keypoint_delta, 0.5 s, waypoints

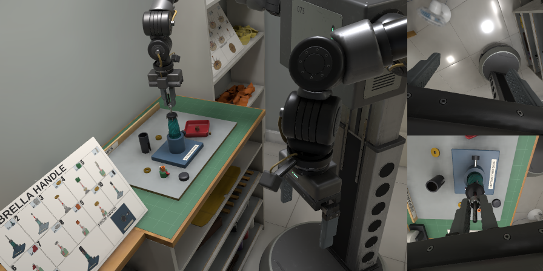R -186 662 1209, 0 100 0, 98 0 -21, 17. L 130 521 488, 0 100 0, -38 0 93, 110. Base. Camera 902, -5 56 83, 100 10 0

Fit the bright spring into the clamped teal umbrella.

R500530500504499499495499501 L500500500 B500500500
